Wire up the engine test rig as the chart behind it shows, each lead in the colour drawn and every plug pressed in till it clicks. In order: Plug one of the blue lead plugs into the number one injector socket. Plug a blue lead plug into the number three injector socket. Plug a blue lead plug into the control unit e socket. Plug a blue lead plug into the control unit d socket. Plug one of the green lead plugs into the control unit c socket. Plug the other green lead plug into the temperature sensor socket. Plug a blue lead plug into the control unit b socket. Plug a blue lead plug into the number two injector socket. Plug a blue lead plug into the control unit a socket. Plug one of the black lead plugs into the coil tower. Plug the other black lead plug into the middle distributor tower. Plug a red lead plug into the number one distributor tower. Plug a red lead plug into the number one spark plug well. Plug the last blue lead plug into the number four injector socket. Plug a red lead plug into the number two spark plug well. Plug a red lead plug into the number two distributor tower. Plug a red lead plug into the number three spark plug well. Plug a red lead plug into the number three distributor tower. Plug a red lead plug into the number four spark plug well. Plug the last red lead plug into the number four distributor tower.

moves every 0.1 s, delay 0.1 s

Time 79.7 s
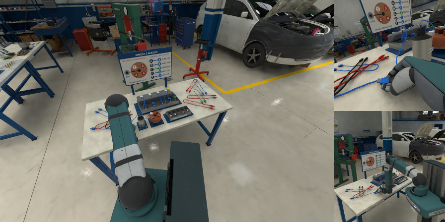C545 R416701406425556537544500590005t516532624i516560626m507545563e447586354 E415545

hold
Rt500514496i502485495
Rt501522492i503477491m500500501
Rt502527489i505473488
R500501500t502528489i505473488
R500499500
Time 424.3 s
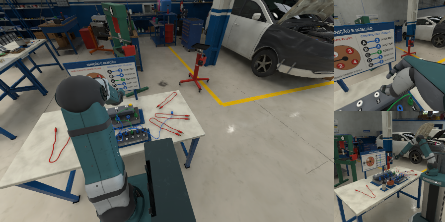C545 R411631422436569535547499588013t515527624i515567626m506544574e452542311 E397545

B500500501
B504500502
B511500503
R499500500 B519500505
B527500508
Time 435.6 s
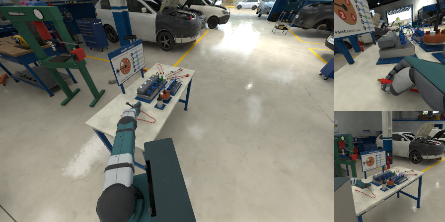C545 R421701476437562547560500580005t516532625i516560626m506544574e450623353 E397545

Rt500508497i501491496m500500498
Rt501514495i502486494m500500497
Rt501516494i502485494m500500497
Rt501511497i502491497m500500497
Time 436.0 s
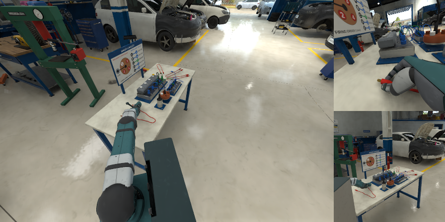C545 R421701476437562547560500580003t515532624i516558625m506544573e450623353 E397545

Rt501506498i501495498m500500497
R500499500m500500497
Rm500500497
Rm500500497
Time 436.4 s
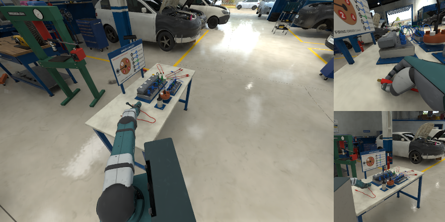C545 R421701476437562547560500580004t515533624i516559625m506544569e450623353 E397545

hold
Rm500500497
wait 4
R500498500t501507498i501493498m500501499
R500496500
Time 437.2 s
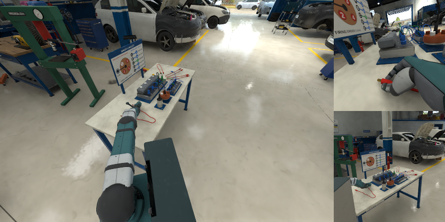C545 R421700476437562547560500580004t516533624i516559625m507544564e450623353 E397545

R500493500
R500490500
R500484500
R500478500
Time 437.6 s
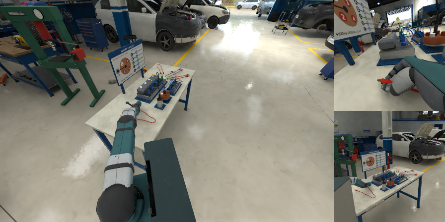C545 R421697476437562547560500580004t516533624i516559625m507545563e450618353 E397545

R500472500
R500471500
R500480500
hold
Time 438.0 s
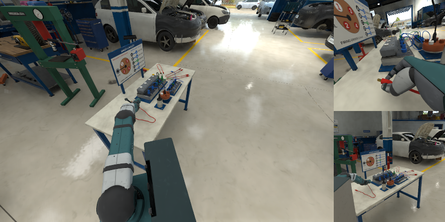C545 R421686476437562547560500580004t516533624i516559625m507545563e450608353 E397545

hold
hold
hold
hold
hold
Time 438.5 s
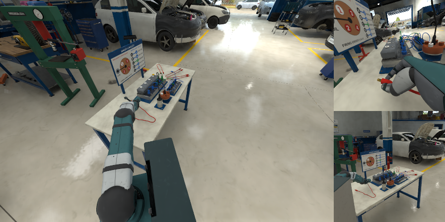C545 R421686476437562547560500580004t516533624i516559625m507545563e450608353 E397545

R501495498501495492500t502509498i501492498
R502490496502491484500t502513497i502488496
R502486495503488480500i502487496
R502488494503488479500
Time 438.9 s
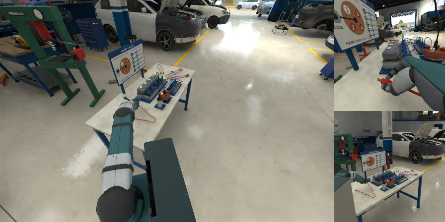C545 R422684475443570543553491584003t516533624i516559625m507545563e450604353 E397545

R501488495502488479500m500500499
R501489495502488479500
R500490494502487480500
R500491494502487480500
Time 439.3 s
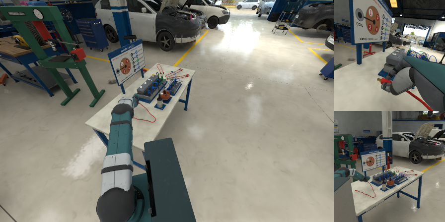C545 R423680472459583537532475591004t516533624i516558626m507545563e450597352 E397545

R501492495502487480500
R501493495503487480500
R501494495503487480500
R501495494502487480500
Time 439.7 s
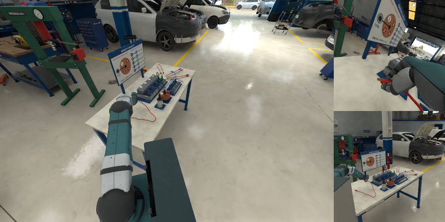C545 R424677470478591535506465594004t516533624i516558626m507545562e450593351 E397545

R501496494502487481500
R501496494503487481500
R501497494503487481500
R501496494502487480500
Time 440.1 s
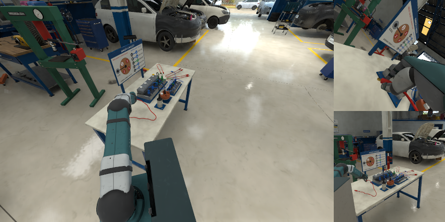C545 R425676468495593536483464592004t517533624i516558625m507545562e450590350 E397545

R501496494502487480500t500514495
R501497493503487481500
R501497493503487481500
R501496494503486480500
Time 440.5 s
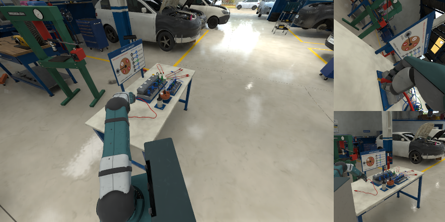C545 R427674465516590541454470583003t517533624i516558626m507545562e449586348 E397545

R501497493503486480500
R501497493503487481500
R502498493502487481500
R503498494502487481500
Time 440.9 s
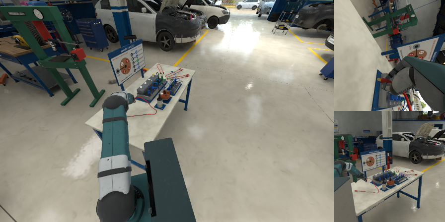C545 R428672463531581550432483571003t517533624i516558626m507545562e448582347 E397545

R503498494503486481500
R503497494503487482500
R502499495502492488500
hold
